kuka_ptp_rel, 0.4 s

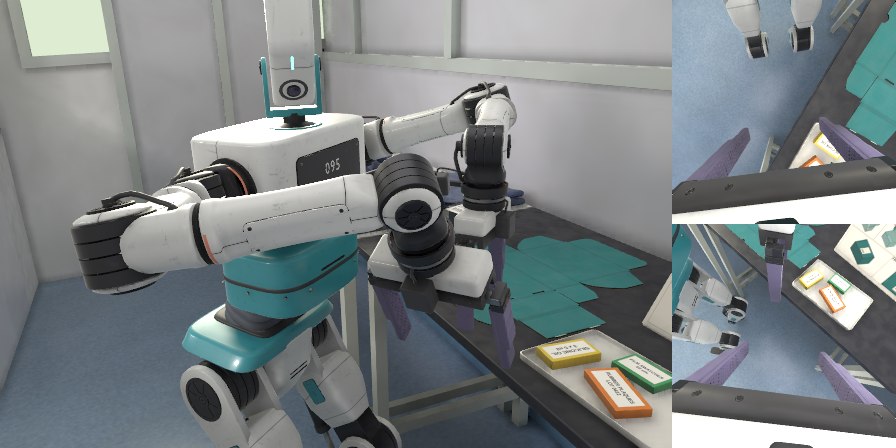R joints 106 60 -95 93 -58 83 -56, 475 -233 194, 0 47 -88, 100 0 0, 128. L joints 107 8 -98 85 -73 86 -104, 439 -22 143, 0 0 -100, 0 100 0, 128. Torso joints 303. Base. Camera 712 -833 575, -53 78 -32, 84 54 -5

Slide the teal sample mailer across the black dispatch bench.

R: PTP_REL {A1 0.00, A2 -0.11, A3 0.05, A4 -0.07, A5 0.00, A6 0.01, A7 0.05}
L: PTP_REL {A1 0.01, A2 0.15, A3 0.00, A4 0.17, A5 -0.03, A6 -0.01, A7 0.02}
SET_base({forward 0.1, left 0.0, turn_left 12.60})
